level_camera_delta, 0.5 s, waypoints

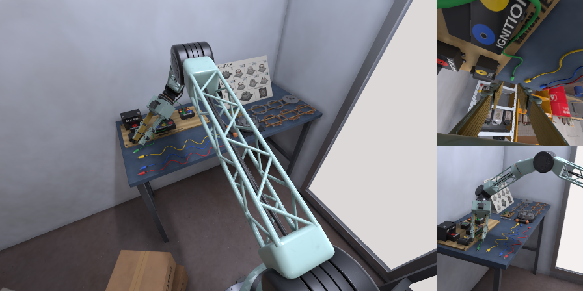R -423 678 786, -54 57 -62, 76 0 -65, 44. Base. Camera 744, 0 68 73, 100 0 0

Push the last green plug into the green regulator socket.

R491529481491500507479 B500500500
